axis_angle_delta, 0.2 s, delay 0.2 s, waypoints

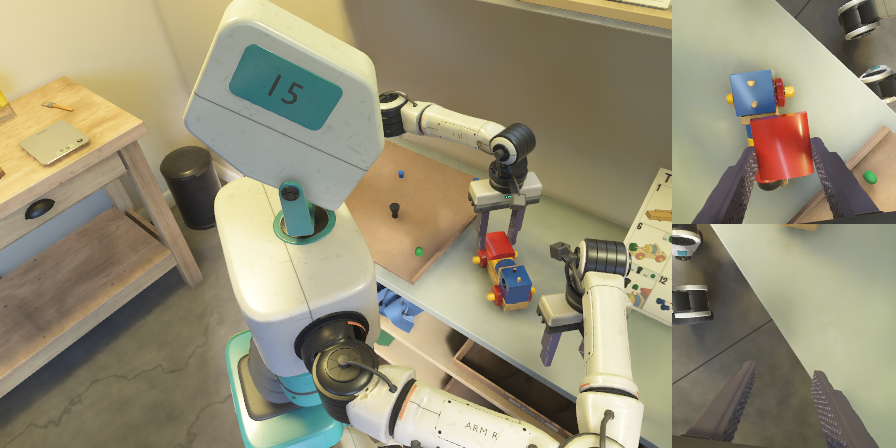R 449 -234 131, 0 -1 -100, 98 -22 0, 60. L 474 43 150, -1 1 -100, -98 21 1, 57. Base. Camera -5 -581 987, 15 69 -70, 94 -32 -12

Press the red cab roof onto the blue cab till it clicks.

right position: 0.0 0.0 0.0; rotation: 0.90 0.04 0.44 0.4
left position: 1.0 -4.4 -0.9; rotation: -0.49 -0.31 0.81 1.3; gripper: 4.8
base: 0.0 0.0 0.0
